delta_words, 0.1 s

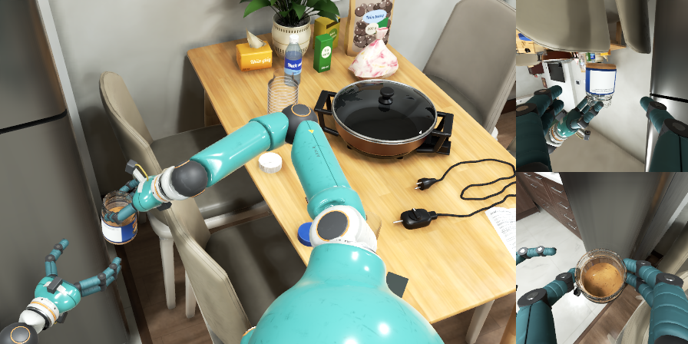R -310 932 889, -74 61 28, 36 1 93, 60, tips 0 -40 145, 12 36 146, -12 39 146. L -365 979 783, 35 9 93, -93 -13 35, 112, tips 0 65 145, 12 -64 146, -12 -64 146. Camera 1955, 0 68 73, 100 0 0

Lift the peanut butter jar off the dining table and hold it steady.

R left 14 up 1 near 20 tipaway 1 ccw 2 close 15t500528493i500477495m500479496 L up 1 tipaway 0 close 1t500501500i500501500m500501500
